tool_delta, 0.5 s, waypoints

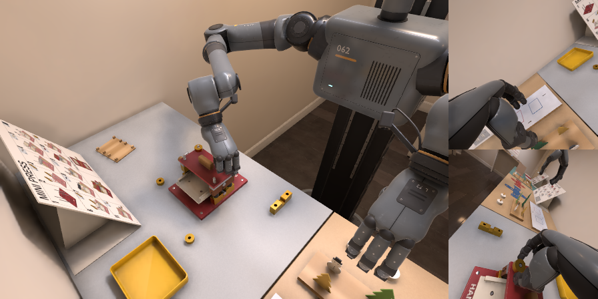R -9 549 516, -1 100 0, 42 0 -91, 12, tips 17 26 124, 25 65 125, 6 44 74, -13 40 66. L 224 411 218, -1 100 0, 71 0 71, 58, tips 17 -10 124, 27 -84 125, 6 -84 124, -16 -85 121. Base. Camera 666, -2 68 73, 100 3 0

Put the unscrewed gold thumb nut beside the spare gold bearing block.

R499500499500499500488t501509498i500494498m500500497r500500497 L499501500500499500501t500500500i500500500m500501500r500500500 B500500500
